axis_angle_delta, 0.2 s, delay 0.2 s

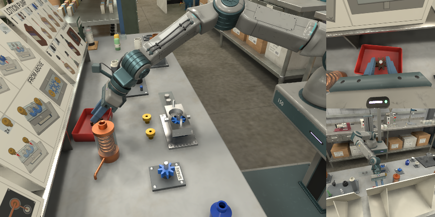R 843 -41 849, 69 3 -73, 5 -100 0, 30. Base. Camera 681 594 1296, -8 -81 -57, -99 13 -4

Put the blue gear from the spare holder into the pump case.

position: -1.9 0.6 6.3; rotation: -0.04 0.00 1.00 1.4
base: 0.0 0.0 0.0
